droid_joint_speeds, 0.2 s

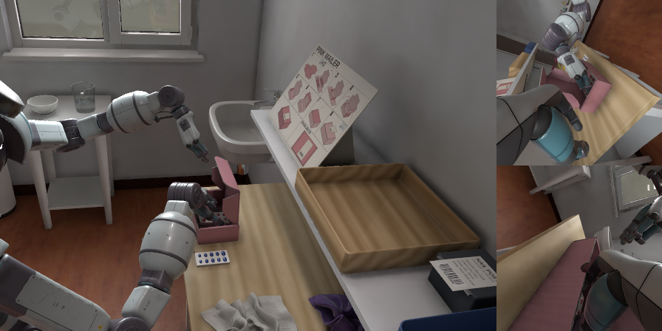R joints 78 12 -56 102 33 -63 -39, 750 209 805, 66 2 -75, -3 100 0, 33, tips 21 23 153, 22 96 155, 9 56 78. L joints 56 58 -3 102 91 -76 -83, 733 441 917, 57 2 -82, -4 100 0, 10, tips 22 -37 153, 24 -79 155, 9 -55 93. Torso joints 348. Base. Camera 512 -977 1746, 23 83 -51, 97 -22 8

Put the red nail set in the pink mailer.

[0.00, 0.00, 0.00, 0.00, 0.00, 0.00, 0.00, 0.72, 0.000, -0.035, 0.005, -0.001, 0.035, 0.005, 0.000, 0.000, 0.000, 0.00, 0.00, 0.00, 0.00, 0.00, 0.00, 0.00, 0.92, 0.000, 0.000, 0.000, 0.000, 0.000, 0.000, 0.000, 0.000, 0.000, 0.000, 0.000, 0.000, 0.00]
